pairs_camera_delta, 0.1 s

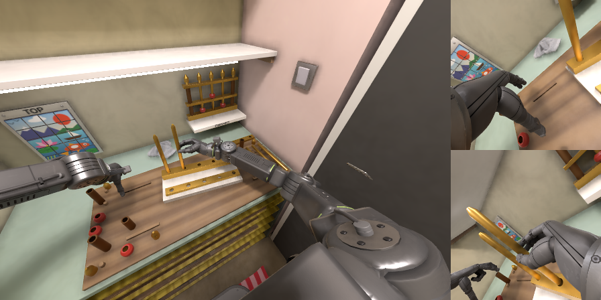R -188 -3 622, -88 32 -34, -47 -59 66, 11, tips 13 27 104, 20 51 105, 6 51 106, -9 36 47, -18 35 43. L -369 117 537, 0 75 67, 46 59 -66, 81, tips 13 11 103, 20 -89 104, 5 -90 105, -8 -34 56, -18 -33 50. Base. Camera 592, 0 -74 -67

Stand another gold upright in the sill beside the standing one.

R: position x=+1 y=+3 z=+3 rotation rx=+0.0 ry=+0.1 rz=-0.1 grip=-11 thumb thumb_x=+1 thumb_y=+11 thumb_z=-4 index index_x=-1 index_y=-6 index_z=-3 middle middle_x=-1 middle_y=-6 middle_z=-3 ring ring_x=+0 ring_y=+0 ring_z=+0 little little_x=+0 little_y=+0 little_z=+0 | L: position x=+0 y=+0 z=+0 thumb thumb_x=+0 thumb_y=+0 thumb_z=+0 middle middle_x=+0 middle_y=+0 middle_z=+0 ring ring_x=+0 ring_y=+0 ring_z=+0 little little_x=+0 little_y=+0 little_z=+0 | base forward=+0 left=+0 turn_left=+0.0
